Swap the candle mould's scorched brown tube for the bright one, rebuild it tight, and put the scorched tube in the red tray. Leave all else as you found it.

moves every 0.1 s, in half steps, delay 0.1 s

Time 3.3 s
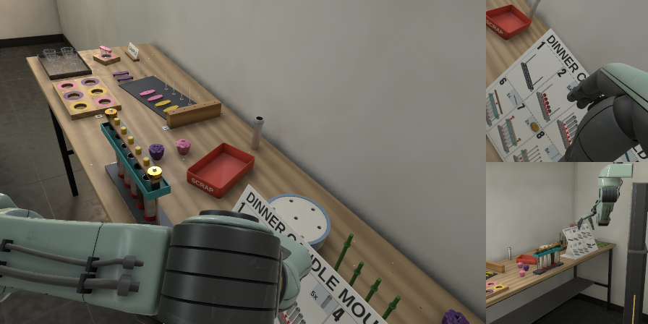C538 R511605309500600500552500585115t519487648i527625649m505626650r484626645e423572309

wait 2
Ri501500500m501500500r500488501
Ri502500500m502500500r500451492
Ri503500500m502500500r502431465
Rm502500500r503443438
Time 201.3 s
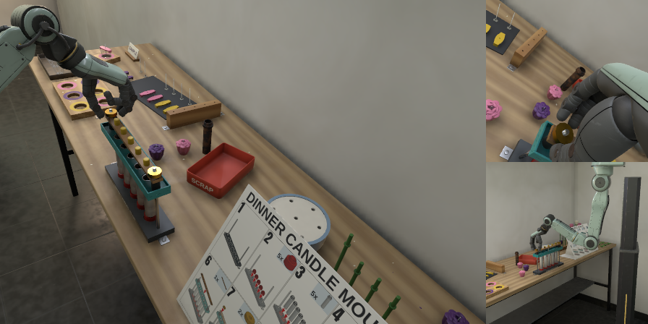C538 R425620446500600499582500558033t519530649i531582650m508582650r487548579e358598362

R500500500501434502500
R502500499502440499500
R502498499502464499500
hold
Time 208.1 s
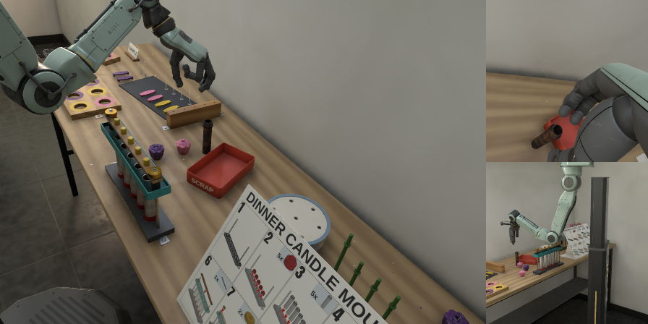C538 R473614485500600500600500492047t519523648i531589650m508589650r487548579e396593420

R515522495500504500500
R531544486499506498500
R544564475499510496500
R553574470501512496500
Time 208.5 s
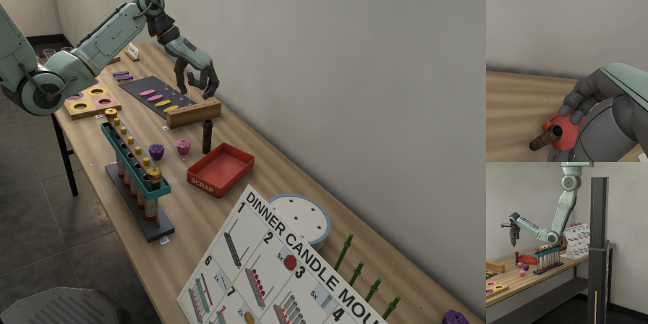C538 R478621483501600500599499489047t519523648i531589650m508589650r487548579e396594419

R547568472501510496500
R533552479501508496500
R517528488
hold
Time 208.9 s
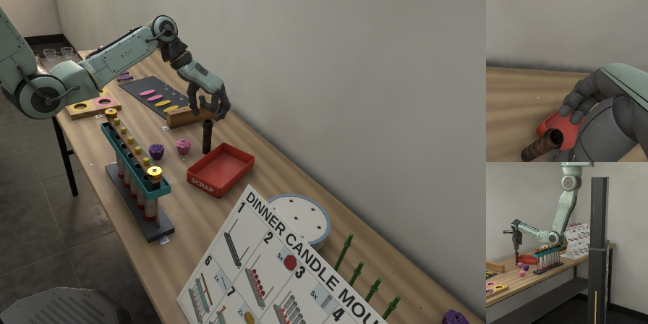C538 R487634477503600499598497482047t519523648i531589650m508589650r487548579e398594416

hold
hold
R499518503
R497536503
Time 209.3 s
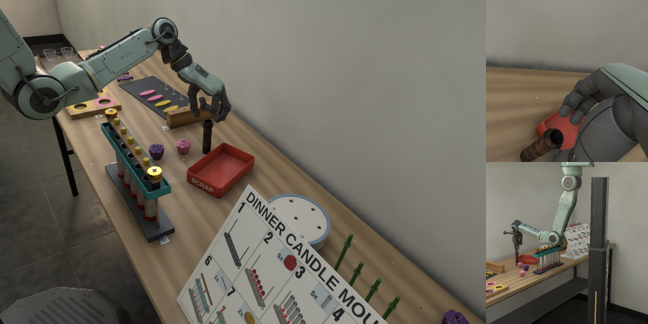C538 R487635477504600500598496482047t519523648i531589650m508589650r487548579e397594416

R498544501500502500500
R500542500t500502500i500498500m500499500
R500536500500500500500t500505500i500495500m500495500
R500530500t500509500i500492500m500492500
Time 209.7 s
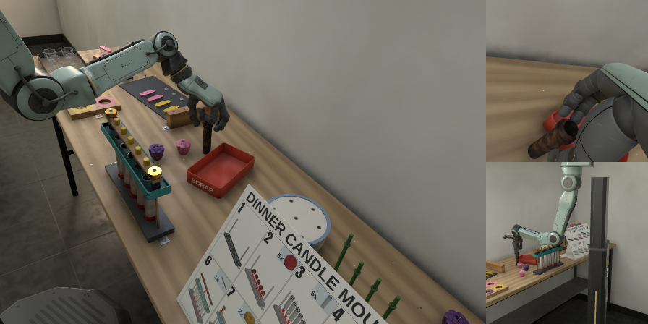C538 R487644478503600499598497481045t519524648i531588650m508589650r487548579e397594415

R500518500t500510500i500490500m500490500
Rt500510500i500495500m500490500
Rt500502500i500495500m500495500
Rt500502500i500496500m500497500
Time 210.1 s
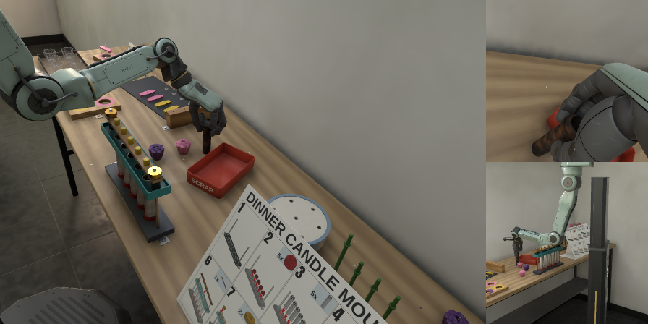C538 R487648478503600499598497482024t519535648i531579650m508577650r487548579e397595415

Rt501505499i499497499m500497499
Rt502515496i499494498m500492497r500500497
R502496499t502518494i499493497m499491496r500500496
R502480499t501519494i499491497m499490496
